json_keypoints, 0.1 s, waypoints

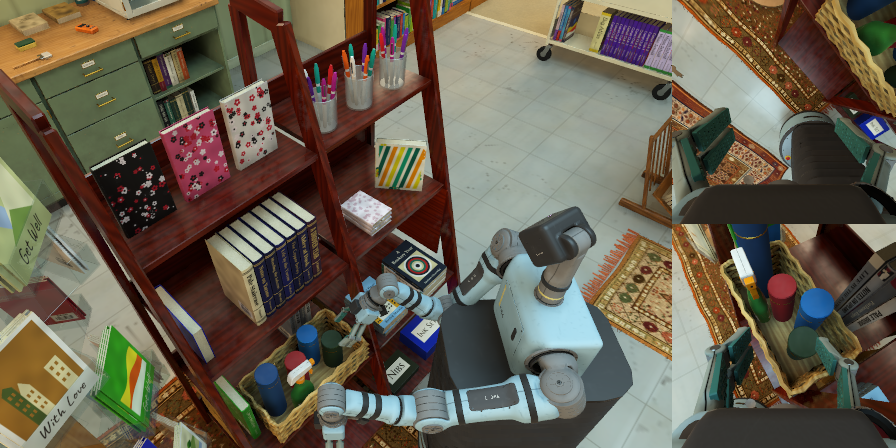R 530 -134 741, 60 16 -78, 25 -97 0, 81. L 552 212 790, 0 0 -100, 0 -100 0, 120. Camera 498 671 2076, 3 -69 -72, -100 1 -4
{"right": {"points": [457.0, -152.7, 834.3, 516.9, -84.9, 740.6, 542.2, -182.6, 740.5]}, "left": {"points": [551.9, 212.3, 910.0, 552.0, 142.2, 790.0, 551.8, 282.2, 789.9]}}

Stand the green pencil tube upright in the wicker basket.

{"done": true}
